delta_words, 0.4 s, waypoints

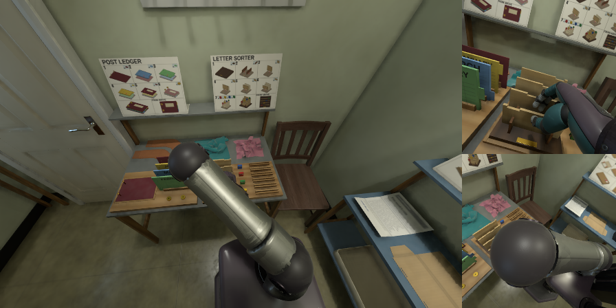R -62 746 462, -43 85 30, 2 -32 95, 16, tips 15 32 125, 24 62 126, 6 63 126, -10 40 66, -22 39 59. Base. Camera 868, 0 75 67, 100 0 0

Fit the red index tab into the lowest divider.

R up 32 away 2 tipaway 0t500500500i500500500m500501500r500501500l501500500
